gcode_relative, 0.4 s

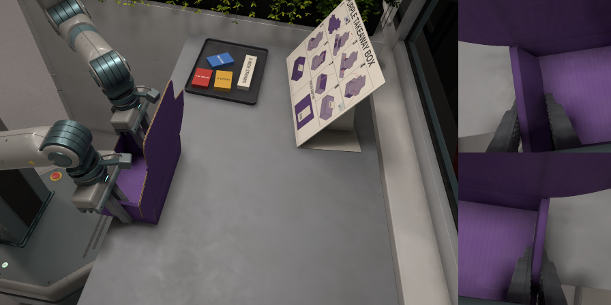R 470 -173 818, 27 0 -96, -1 -100 0, 9. L 468 35 822, 26 0 -97, -1 -100 0, 33. Base. Camera 721 -516 1565, -4 61 -79, 99 16 7

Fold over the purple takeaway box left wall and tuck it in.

T1 G91 G1 X0.0 Y0.3 Z0.1 A0.0 B0.0 C0.0 S7.6
T2 G91 G1 X0.7 Y7.3 Z5.2 A0.0 B0.0 C0.0 S18.4
